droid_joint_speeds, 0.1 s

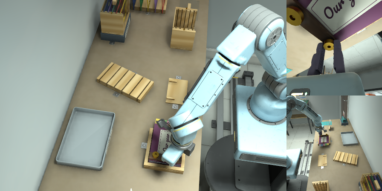R joints -34 31 11 111 -21 45 -113, 407 316 865, 0 0 -100, -47 -88 0, 20. Torso joints 444. Camera 474 866 1859, 7 -62 -78, -99 -14 3

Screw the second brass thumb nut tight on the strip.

[-0.30, -0.01, -0.35, -0.02, 0.27, -0.03, 1.18, 1.00, 0.000]
